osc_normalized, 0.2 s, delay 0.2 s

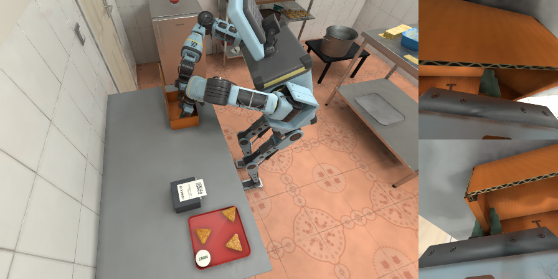R 550 -147 35, 34 3 -94, -10 99 -1, 9. L 547 47 30, 47 23 -85, -10 97 21, 0. Base. Camera 476 850 911, -7 -59 -81, -99 12 -1

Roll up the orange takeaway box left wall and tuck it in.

[0.003, -0.031, -0.006, 0.000, 0.000, 0.000, 1.00, -0.003, 0.098, -0.010, -0.001, -0.005, -0.007, 1.00, 0.000, 0.000, 0.000]
